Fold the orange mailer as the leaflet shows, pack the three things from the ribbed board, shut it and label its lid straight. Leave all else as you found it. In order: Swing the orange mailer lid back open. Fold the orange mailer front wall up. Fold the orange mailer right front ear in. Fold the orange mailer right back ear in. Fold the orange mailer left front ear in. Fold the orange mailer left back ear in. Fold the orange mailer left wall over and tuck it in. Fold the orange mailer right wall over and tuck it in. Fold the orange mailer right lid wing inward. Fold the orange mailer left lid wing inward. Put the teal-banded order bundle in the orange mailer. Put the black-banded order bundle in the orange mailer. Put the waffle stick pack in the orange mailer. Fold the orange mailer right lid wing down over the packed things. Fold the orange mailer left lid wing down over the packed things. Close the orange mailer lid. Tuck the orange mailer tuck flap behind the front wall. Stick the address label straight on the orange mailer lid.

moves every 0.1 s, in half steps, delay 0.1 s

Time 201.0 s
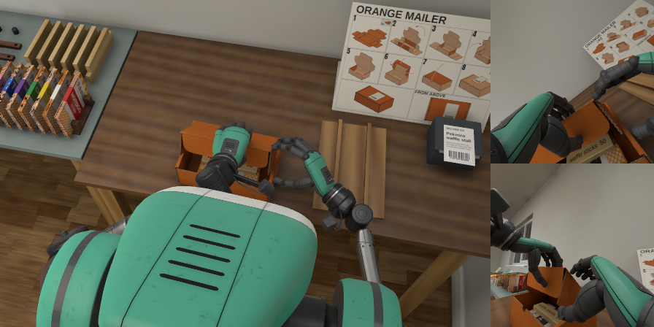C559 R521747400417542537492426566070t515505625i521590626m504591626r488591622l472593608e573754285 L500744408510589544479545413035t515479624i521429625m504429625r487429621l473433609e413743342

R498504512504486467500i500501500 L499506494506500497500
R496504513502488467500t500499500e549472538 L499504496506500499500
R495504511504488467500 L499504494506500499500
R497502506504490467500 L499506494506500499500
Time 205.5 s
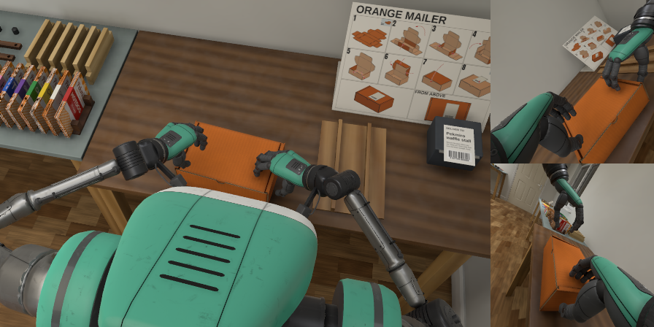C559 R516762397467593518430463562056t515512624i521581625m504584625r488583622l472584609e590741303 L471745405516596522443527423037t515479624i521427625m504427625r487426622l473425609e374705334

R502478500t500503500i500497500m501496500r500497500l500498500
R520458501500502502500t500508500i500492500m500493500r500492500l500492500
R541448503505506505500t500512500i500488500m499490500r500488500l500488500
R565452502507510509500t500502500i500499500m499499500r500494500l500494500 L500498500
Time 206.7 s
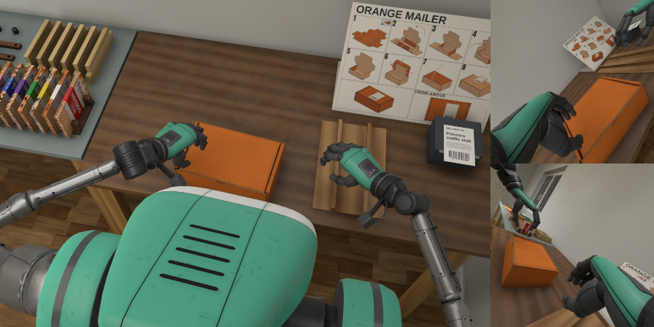C559 R557749398458579544458440568028t515526624i521568625m504569625r488570621l472571609e601734279 L471745405516596522443527423037t515479624i521427625m504427625r487426622l473425609e374705334

R595504502516522512500 L500500500
R593504500516520512500
R591504500515518510500
R589506503515520508500
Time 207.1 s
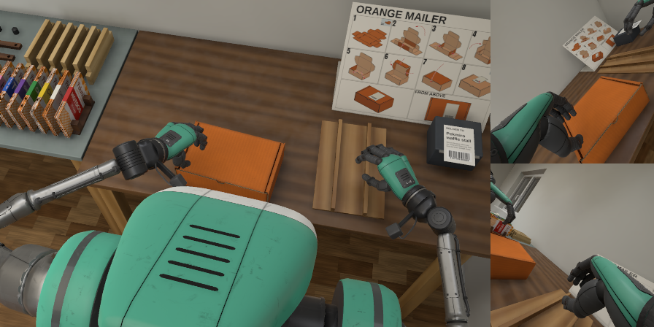C559 R577749398459569559474429565028t515525624i521568625m504569625r488570621l472571609e595740272 L471745405516596522443527423037t515479624i521427625m504427625r487426622l473425609e374705334

R589508503517520508500
R589510503517520508500
R589510503517518508500
R589512503515518508500
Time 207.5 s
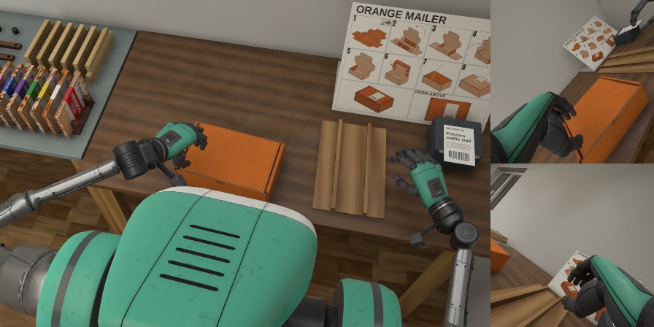C559 R596751399464559573487420558028t515525624i521568625m504569625r488570621l472571609e586747274 L471745405516596522443527423037t515479624i521427625m504427625r487426622l473425609e374705334

R587514503515518506500e479514527
R587514503517520506500e484512530
R587514503517520506500
R585522501517518504500
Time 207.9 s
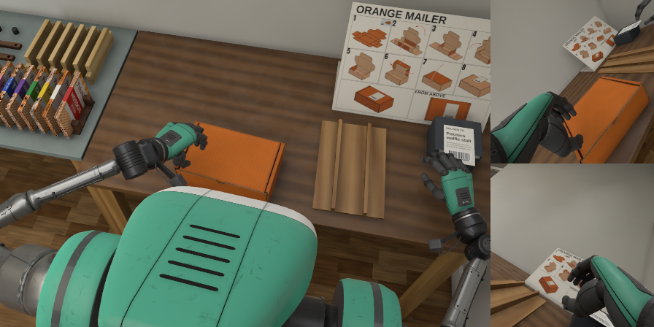C559 R615753399472548583499413549028t515525624i521568625m504569625r488570621l472571609e583749281 L471745405516596522443527423037t515479624i521427625m504427625r487426622l473425609e374705334

R583526501517518504500
R583534501517518504500
R577536502514518502500
R549524502508512501500
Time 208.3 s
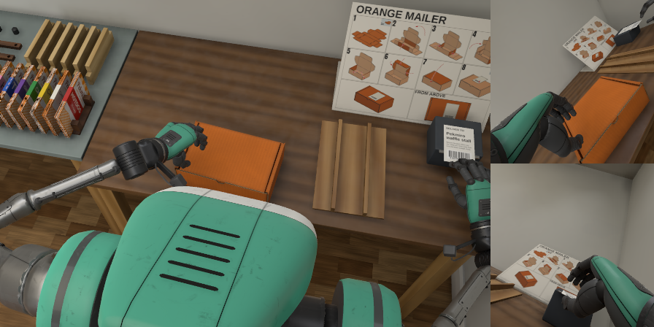C559 R632759400482536591507408538028t515525624i521568625m504569625r488570621l472571609e582749292 L471745405516596522443527423037t515479624i521427625m504427625r487426622l473425609e374705334

hold
hold
hold
R505506526
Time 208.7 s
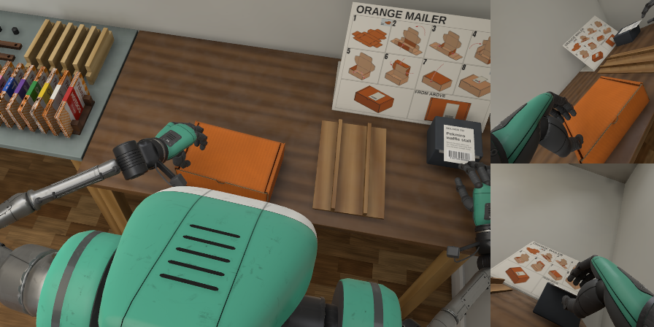C559 R634760400484535592507407537028t515525624i521568625m504569625r488570621l472571609e583748294 L471745405516596522443527423037t515479624i521427625m504427625r487426622l473425609e374705334

R511512551
R512508559
R510504547
R506500528
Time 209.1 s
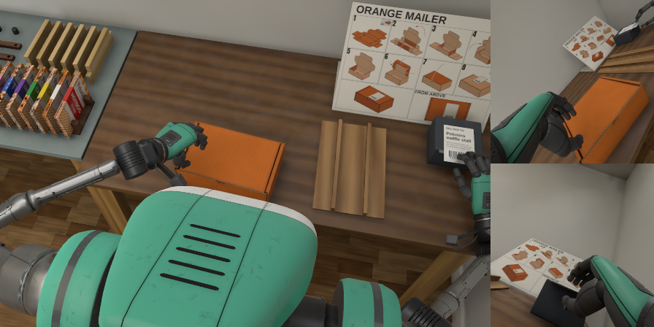C559 R636762411483535592508407537028t515525624i521568625m504569625r488570621l472571609e586743306 L471745406516596522443527423037t515479624i521427625m504427625r487426622l473425609e374705334

hold
hold
Rt500502500i500497500m500497500r500498500l500497500
Rt500504500i500495500m500495500r500496500l500495500
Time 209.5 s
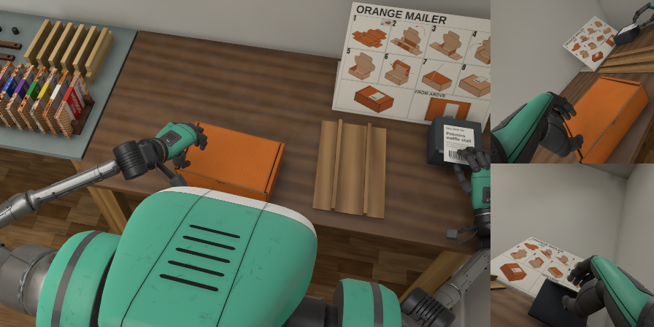C559 R637762412484535592507407537027t515526624i521568625m504568625r488570621l472571609e587742307 L471745405516596522443527423037t515479624i521427625m504427625r487426622l473425609e374705334

Ri500495500m500495500l500495500
Rt500504500i500495500m500495500r500496500l500494500
Rt500503500i500495500m500495500r500496500l500494500
Rt500503500i500494500m500495500r499496500l501494500
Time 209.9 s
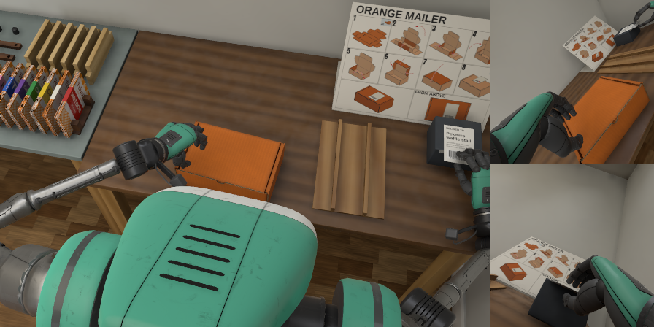C559 R637762412484535592507407537016t515531624i521561626m504561625r488564621l472563609e587742307 L471745405516596522443527423037t515479624i521427625m504427625r487426622l473425609e374705334

Rt500503500i500494500m500495500r499496500l501494500
Rt500504500i500494500m500495500r500496500l500494500
Rt500504500i500494500m500499500r500496500l500494500
Rt500504500i500495499r500496500
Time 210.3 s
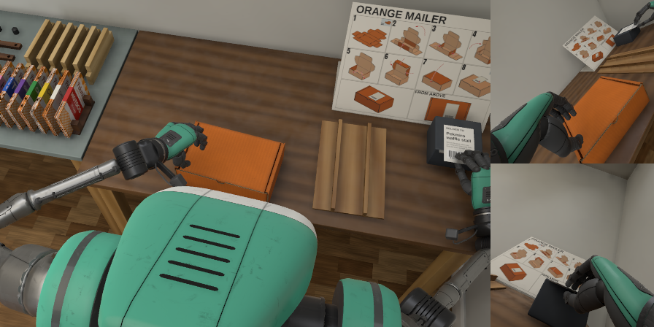C559 R637762412484535592507407537006t515535624i521555626m504557626r487559621l472556610e587742307 L471745405516596522443527423037t515479624i521427625m504427625r487426622l473425609e374705334

Rt500504500i500499499r500496500l500497500
Rt500504500r500496500
Rt499504500r500501500
Rt499504500r500501500
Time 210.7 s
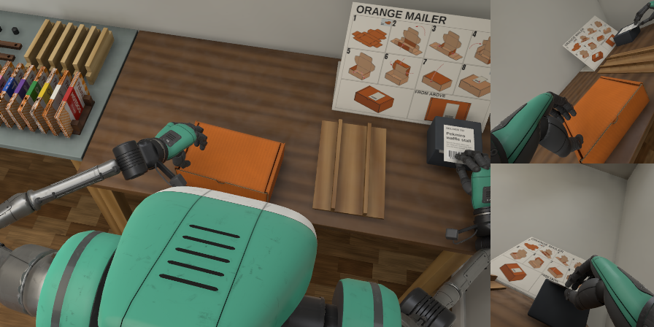C559 R637762412484535592507407537002t515539624i521555626m504558626r487557622l472553610e587742307 L471745405516596522443527423037t515479624i521427625m504427625r487426622l473425609e374705334

R500500500t500504499i500497499m500498499r500499500
R500492500t502513495i499491497m500495498r501497499
R500484498t503522489i499486494m501492496r501496498
R500480498t503524488i499484493m501492496r501495498
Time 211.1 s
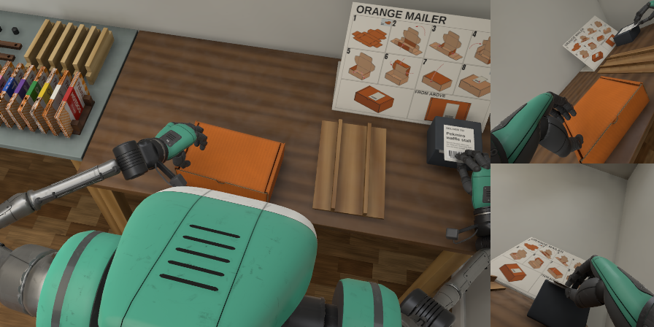C559 R636761412484536592507407537000t515543623i521554625m504556625r488556621l472553610e587742307 L471745406516596522443527423037t515479624i521427625m504427625r487426622l473425609e374705334

R499474494r500497499l500499500
R496460484i497484493m500493497r500499500e499514464
R495446474t500514494i495488495m500494498
R493438463t501513495
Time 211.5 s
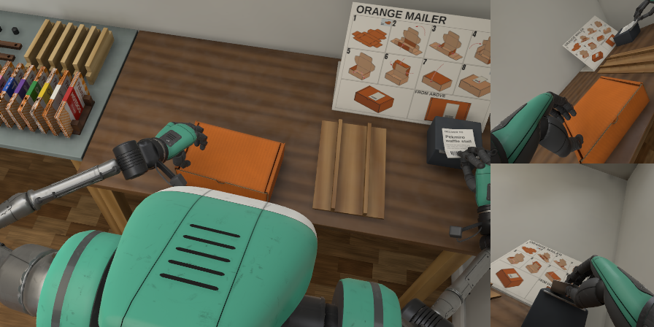C559 R636753409484536592507408537000t516544623i522553625m504556625r488554620l472552610e586745300 L471745405516596522443527423037t515479624i521427625m504427625r487426622l473425609e374705334

R492434455i498488495
R490440455t503515493
R491452463t503518492i499486494m500494497
R495474478t503521490i498485493m500493496r500499500
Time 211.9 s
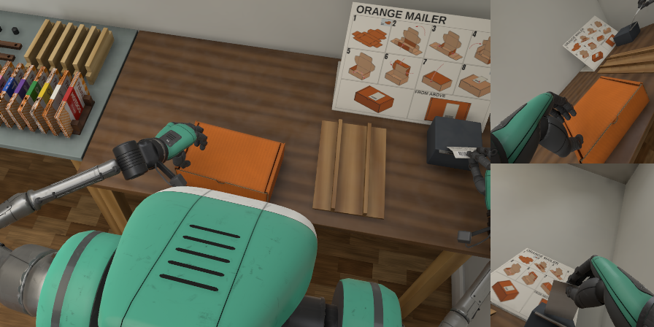C559 R634741400484536592507408537000t515544623i521553625m504555625r488554620l472552610e585748288 L471745405516596522443527423037t515479624i521427625m504427625r487426622l473425609e374705334

R499490492t502516493i499487494m500494497
Rt503513495i500488495m500495498r500500501
Rm500496498
R494500497 L498500502498502500500t500498500i500502500m500502500r500503500l500503500
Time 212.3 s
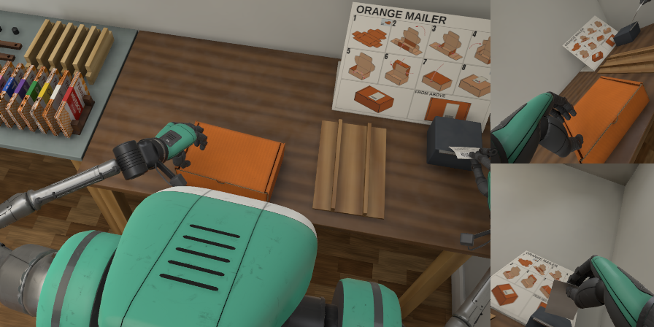C559 R634740399484536592507407537000t515544623i520553625m504555625r488554621l472552610e585748287 L471745406516596522443527423037t515479624i521427625m504427625r487426622l473425609e374705334

R460496485500500502500t503514494r500498499e479514462 L494502515495510505500t500496500i500504500m500504500r500504500l500504500
R421490470498502502500e459522433 L488504532489520509500
R399488465498502502500e447524420 L487506538485526512500t500496500i500501500m499500500
R397486465498502502500t503516493i500486494m501495498 L487504538487526512500t500500501i500501500m500501500
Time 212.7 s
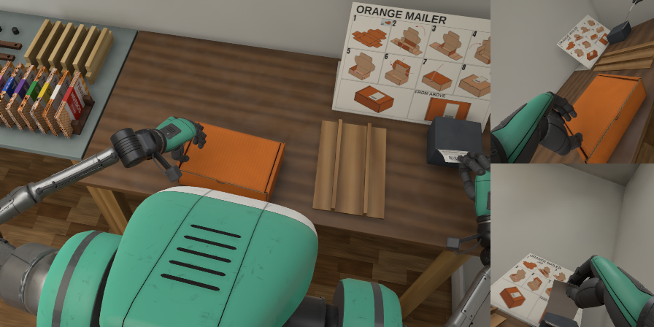C559 R621738394485536592509408538000t515544623i520553625m504555625r488552620l472552610e578751275 L469746410513598514432519429029t515475624i521431625m504430625r487430622l473428609e377706338

R397490469499502504500t503519491i500485493m501494497 L488506534487524512500t500496499i500502500
R398488473499502504500t504521490i500483493m500493497r500499500 L488502534489524511500t501489497i499506499m500504499
R398490477499502504500i499483492e458498441 L490504530491522511500t500501500i500500501m500501500
R399490483496502503500t502521490i496484493m500492496e467492446 L491504525493518511500i500498501
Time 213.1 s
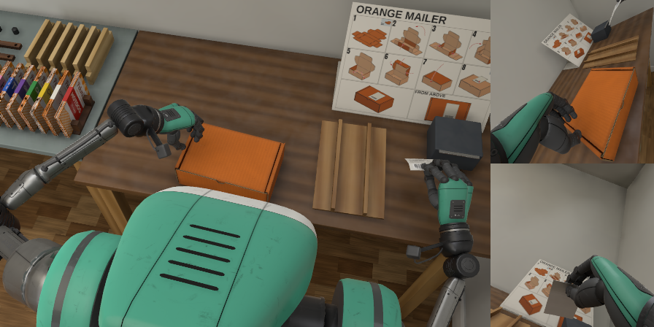C559 R599737388486538592512409539000t516544623i526551625m504556626r488551620l472552610e567753262 L466747417506600504420508441020t516469623i521434625m504432624r487430622l473428609e382709345

R400492491496502503500i493486493r500499500e472492457 L493504521495514511500
R403492497499502504500e477494467 L494502519495512509500m500499501
R406494506499502504500e491494477 L496502513497510504500
R407494514499502504500t507521490r500499500 L499500508498506502500
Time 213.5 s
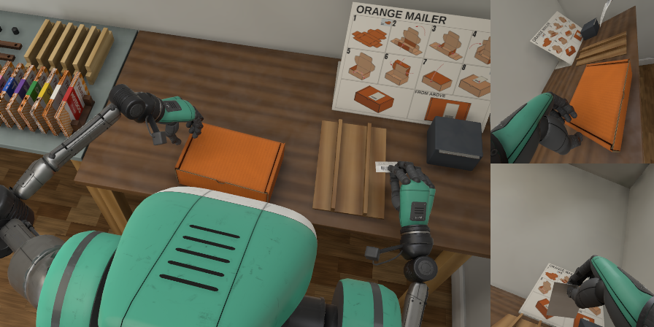C559 R579735388487539591516410541000t512544622i518552625m504556625r488550620l472552610e563751254 L465748421501600500414501448029t515475624i521431626m504431626r487430622l473428609e386711349

R404494523497500504500
R403494527497500504500e585478515 L500500500
R403496529498502502500e586480537
R403500529496504503500t509521491i502484493r500499500e551496554
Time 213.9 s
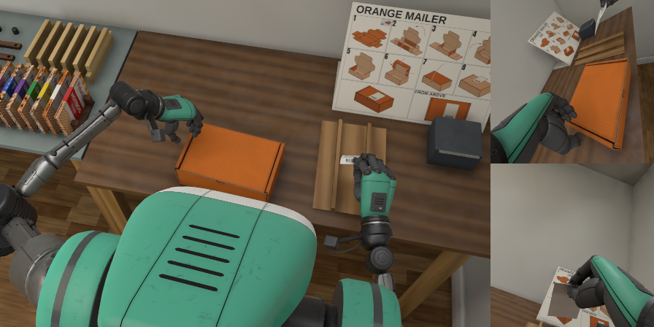C559 R559734394487541590519411543000t512544622i517553625m504556625r488550620l472552610e576748257 L465748421500600500414500449029t515475624i521431626m504431626r487430622l473428609e386711349

R399498531496504503500e512514563
R397498532495502505500e480528565
R397498532497502504500
R397498530497502504500
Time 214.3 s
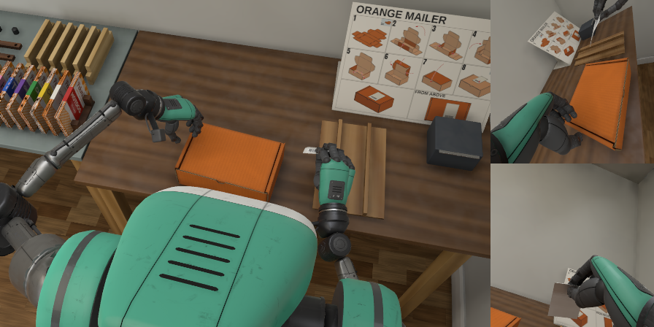C559 R538734400488543590522413544000t513544623i517553625m504555625r488549620l472552610e573753270 L465748421500600500414500449029t515475624i521431626m504431626r487430622l473428609e386711349

R401496529497502504500
R405498529t508521490i503483492r500499500 L500498500
R411498528498502502500
R417498525497502504500t507518492i503484493m501494497e455508556
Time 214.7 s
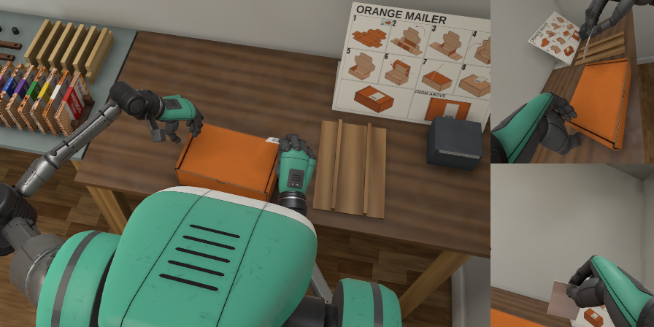C559 R518734407489544589525415545000t514544623i518553625m504555625r488548621l472552610e560758282 L465748421500600500414500449029t515475624i521431626m504431626r487430622l473428609e386711349

R422500522t506513495i502487495m500495498e478500565 L498500502498500502500
R428504521498502502500t504514494i499487494m500495497e491494568 L499500506
R432506521498502502500t501518492m500494497r500499500e491492568 L499500510499500504500
R436508520499502504500t503520491i498484493e488490564 L498498512497500506500
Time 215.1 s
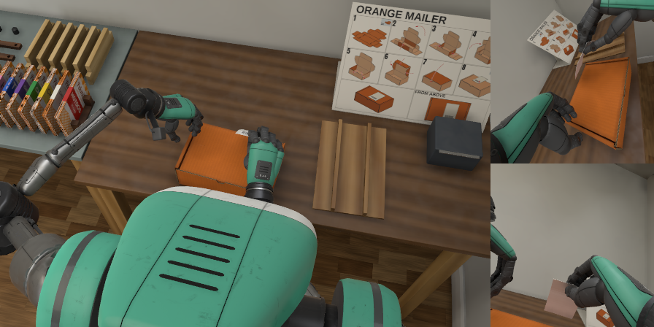C559 R502734412489545589528416546000t516543623i521553625m504554625r488548621l472552610e556757296 L465748422499600499414498449029t515475624i521431626m504431626r487430622l473428609e388711351

R440512518t503521490i498483492e476492548 L496500515495500507500
R446510515498500502500t503522490m501494497r500499499l500499500e464494531 L496500517495500507500
R465508509t502519491i496486493r500499500
Rt498515494i492491496m500493497 L499498504
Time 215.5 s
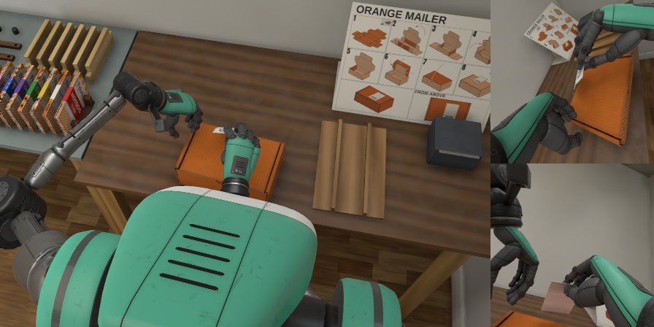C559 R491737415489546588530417547000t519543624i527551625m504556625r488546620l472551610e550756303 L464748425494600496414493449029t515475624i521431626m504431626r487430622l473428609e391711354

hold
Rt501514494i497488495m500494497
Ri499486494m501496498
hold
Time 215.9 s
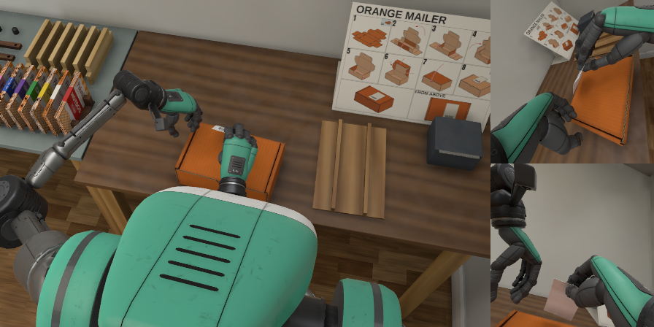C559 R492737415489546588530417547000t516543623i521553625m503554625r488546621l472551610e550756303 L464747425494600496414493449029t515475624i521431626m504431626r487430622l473428609e391711354

R500504500497500496500
R500514498497500490500
R499522496496500488500 L512500502499500504500
R500524498 L533500508495500511500
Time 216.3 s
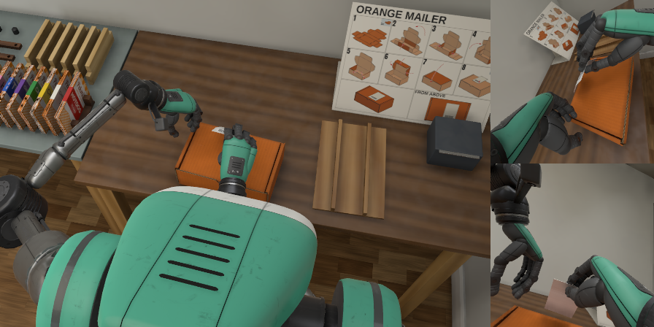C559 R491739415491548587525416549000t516543623i521553625m504554625r488546621l472551610e551756303 L464748425493600496414492449029t515475624i521431626m504431626r487430622l473428609e392711354

R499524496 L538500509493500511500
R498526488 L523500507
R493528481 L506500501498500502500
R491526475
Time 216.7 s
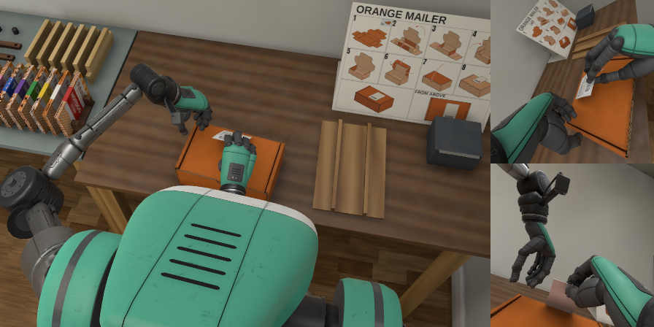C559 R491745413492549587525416549000t516543623i521553625m504554625r488546621l472551610e551756301 L469748427488599493415486450029t515475624i521431626m504431626r487430622l473428609e397711359

R493526475 L508500499498500502500
R495526478 L524502499497500508500
R496528484 L548508500492500515500
R496526488 L572512499487500522500
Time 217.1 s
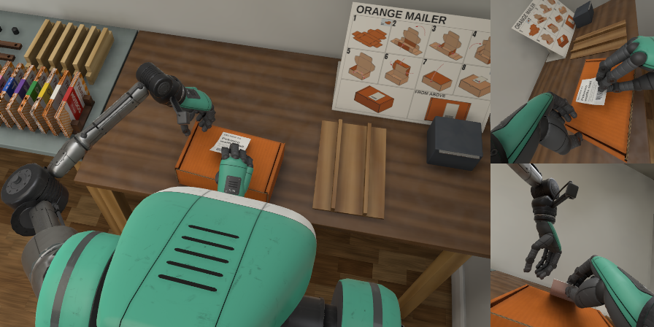C559 R489751408492548587525416549000t516543623i521553625m504554625r488546621l472551610e552757297 L474748426483598490416480450029t515475624i521431626m504431626r487430622l473428609e403712363

R499520492 L568510497486500520500
L536502497
L508500499
L498500498500500500500
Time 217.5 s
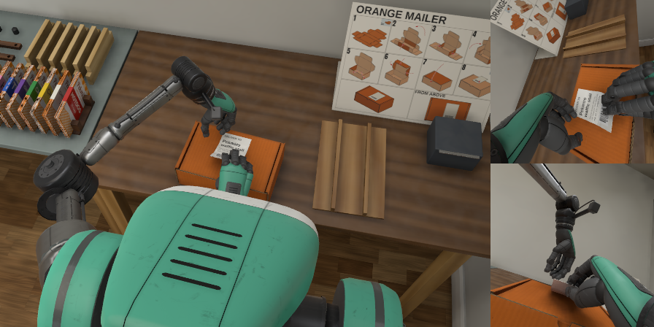C559 R490753407492549587525416549000t516543623i521553625m504554625r488546621l472551610e552757297 L482750426474595484418469452029t515475624i521431626m504431626r487430622l473428609e413711368

hold
R500500500
Rt501514494 L519506493
L554522481e525506509
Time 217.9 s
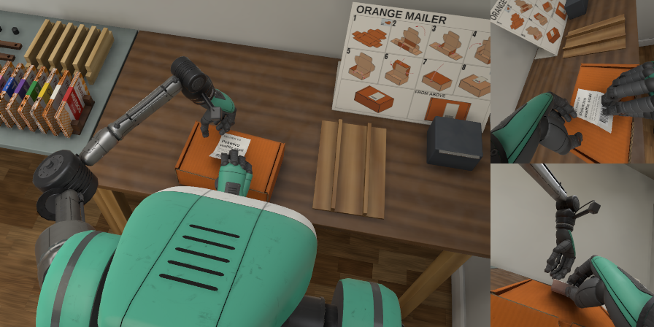C559 R489753407492549587525416549000t516543623i521553625m504554625r488546621l472551610e552757297 L483750425474595484418469452029t515475624i521431626m504431626r487430622l473428609e414711368

L564532478
L539532489
L510526497
L498522498
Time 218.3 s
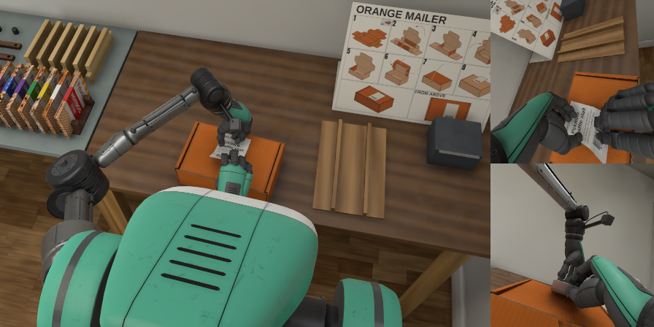C559 R489753407492549587525416549000t515543623i521553625m504554625r488546621l472551610e552757297 L492756422473595484418469452028t515475624i521432625m504431626r487430622l473428609e418713369

Rt501507497i499493497m500498499 L496516499i500499500
Rt501500500i500501500m500499500
Rt500499500m500501500r500501500l500501500 L496512499
Rt500499500i500502500m500502500r500502500l500502500 Li500496501
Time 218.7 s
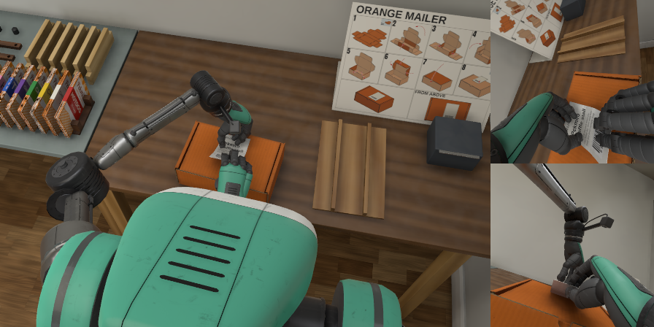C559 R489753407492548587525416549000t516541624i521554625m504555625r488546621l472551610e552757297 L492757423474595485418470451027t515475624i521434625m504433625r487430622l473428609e418714369

Rt500498500i500502500m500503500r500503500l500503500 Lm500497500
R500500502t500497500i500503500m500503500r500504500l500504500 Li500495501m500497501
Rt500489500i500509500m500508500r500511500l500511500 Lm500497501
Rt500481500i500514500m500513500r500516501l501517500 Li500494501m500497501
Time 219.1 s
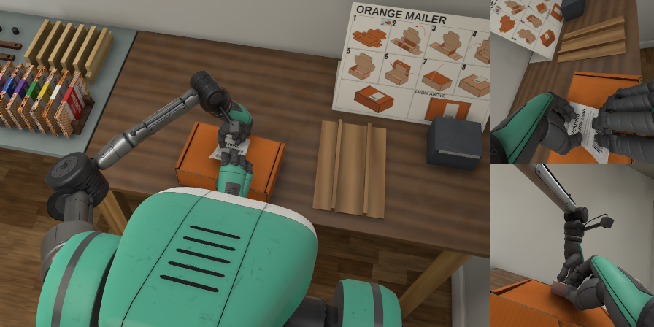C559 R489753407492549587525416549007t515537624i521558625m504559625r488552620l472557610e552757297 L492757422475595485418470451027t515475624i521434625m504432625r487430622l473428609e418714369

Rt500477500i500515500m500514500r500519501l500516500
Rt500480499r500512501 Li500493502
Rt501487499r500509500l500507500
hold
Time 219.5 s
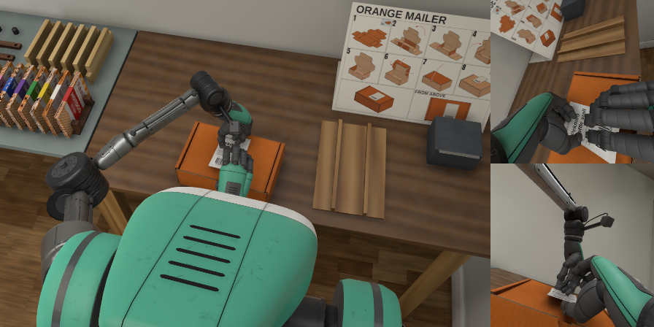C559 R490753408492548587525416549043t514515623i521573625m504573625r488571622l472573610e552757297 L492757422475595485418470452027t515475624i521434625m504432625r487430622l473428609e418714369

Rt502496500 Li501492502m500496502
R497498496t502497501 Li501491502
R498498498t502499501
R498498500t502500501 Li501490501
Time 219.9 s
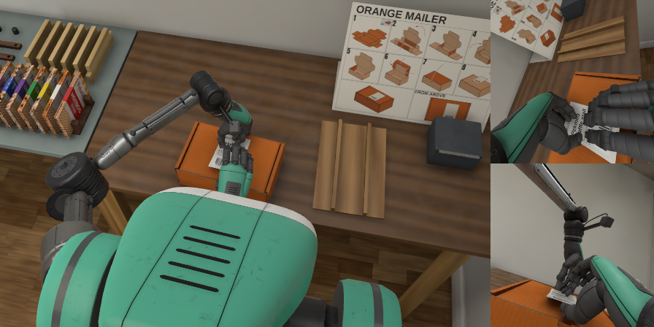C559 R490753408492548587525416549044t514514624i521573625m504573625r488574621l472576610e552757297 L492757422474595485418470451028t515475624i521433625m504431625r487430622l473428609e418714369

R498498502t502502501
R501496504t502504501
R503496504t500506500 Li500490502
R503496504
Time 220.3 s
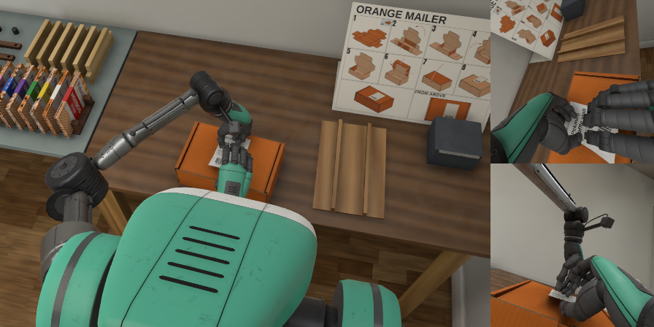C559 R489752408492548587525416549041t516517625i521573625m504573625r488574621l472576610e552757297 L492757422474595485418470451029t515475624i521432625m504431625r487430622l473428609e418714369

R503496506t499503500
R503494506
R503494506
R501494506 Li500490502
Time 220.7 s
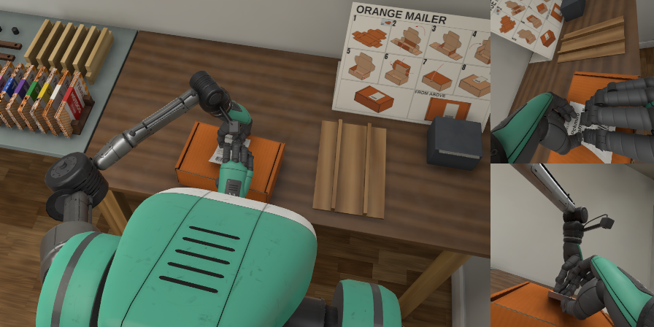C559 R490751408492548587525416549038t515520625i521573625m504573625r488574621l472576610e552757297 L492757422475595485418470451029t515475624i521432625m504431625r487430622l473428609e418714369

R501496506
hold
Li500489501
hold
Lm500498501
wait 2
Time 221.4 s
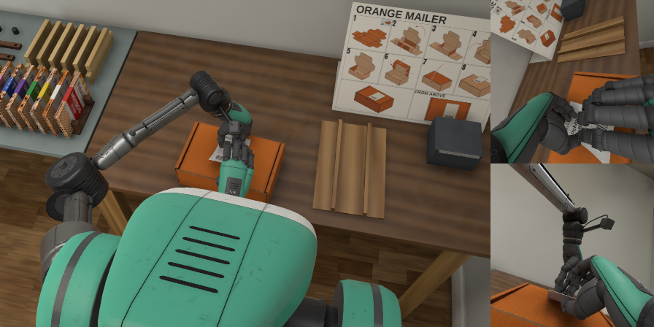C559 R490750409492548587525416549038t515520625i521573625m504573625r488574621l472576610e552757298 L492757422474595485418470452029t515475624i521432625m504431625r487430622l473428609e418714369

Li501488502
R501502504 Lm500498501
hold
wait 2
R498498486
